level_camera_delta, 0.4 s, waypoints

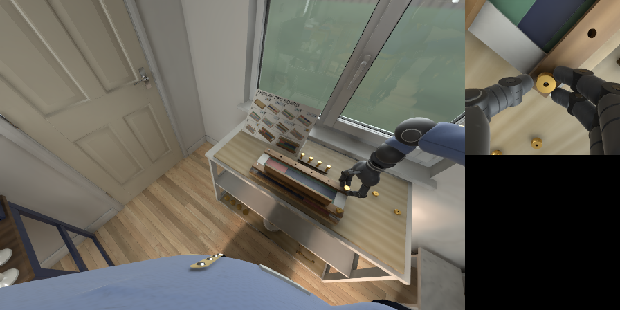R 562 686 366, 0 100 1, -2 -1 100, 23, tips 0 -23 177, 15 23 178, -15 22 177. Base. Camera 1515, 0 76 65, 100 1 0

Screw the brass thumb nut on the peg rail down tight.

R503500502501411500502t500499500i500501500m500500501 B500500500
